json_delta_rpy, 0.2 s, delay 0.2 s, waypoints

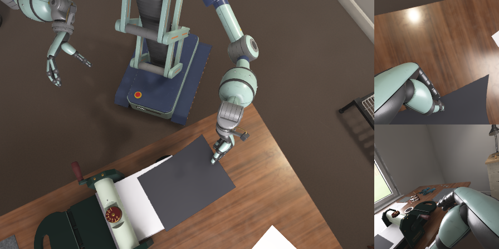R 563 -49 1063, 47 68 -57, 87 -48 14, 96, tips 15 -12 123, 21 106 124, 4 106 125, -13 107 122. L 668 487 919, 81 -27 -53, 40 -41 82, 0, tips 15 -38 125, 18 -51 126, 6 -45 63, -10 -43 56. Camera 873 451 1908, -29 -9 -95, -31 95 0

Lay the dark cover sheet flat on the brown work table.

{"right": {"position": {"x": 0.0, "y": 1.1, "z": 0.3}, "rotation": {"roll": 0.0, "pitch": -0.1, "yaw": 0.0}}, "left": {"position": {"x": -56.8, "y": 76.3, "z": 10.0}, "rotation": {"roll": -0.2, "pitch": -0.2, "yaw": 0.2}, "grip": 0.01, "thumb": {"thumb_x": 0.4, "thumb_y": -16.6, "thumb_z": -5.9}, "index": {"index_x": 1.0, "index_y": 11.9, "index_z": -4.5}, "middle": {"middle_x": 0.0, "middle_y": 0.0, "middle_z": -0.1}, "ring": {"ring_x": 0.0, "ring_y": -0.1, "ring_z": -0.2}}}
